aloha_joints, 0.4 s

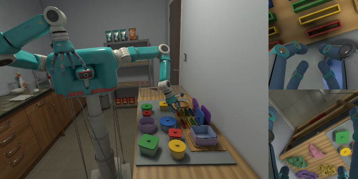R joints 102 24 -51 91 105 -112 3, 355 0 1386, 0 0 -100, 0 100 0, 126, tips 0 -73 123, 72 0 123, 0 72 123, -72 0 123. L joints -46 87 -7 118 32 -51 -121, 163 614 972, 13 38 -92, 95 21 22, 27, tips 0 20 123, 20 0 123, 0 -20 123, -20 0 123. Torso joints 663. Base. Camera 1001 215 1485, -93 11 -34, 15 99 -9
[-0.811, 1.524, -0.122, 2.066, 0.567, -0.896, -2.106, 0.22, 0.000, 0.020, 0.123, 0.020, 0.000, 0.123, 0.000, -0.020, 0.123, -0.020, 0.000, 0.123, 1.775, 0.422, -0.894, 1.593, 1.829, -1.951, 0.060, 1.00, 0.000, -0.073, 0.123, 0.072, 0.000, 0.123, 0.000, 0.072, 0.123, -0.072, 0.000, 0.123, 0.663, 0.000, 0.000, 0.000]

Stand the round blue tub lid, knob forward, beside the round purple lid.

[-0.563, 1.615, -0.277, 2.014, 1.101, -0.835, -2.458, 0.21, 0.000, 0.021, 0.123, 0.020, 0.000, 0.123, 0.000, -0.020, 0.123, -0.019, 0.000, 0.123, 1.776, 0.422, -0.894, 1.594, 1.830, -1.951, 0.061, 1.00, 0.000, -0.073, 0.123, 0.072, 0.000, 0.123, 0.000, 0.072, 0.123, -0.072, 0.000, 0.123, 0.663, 0.000, 0.000, 0.000]
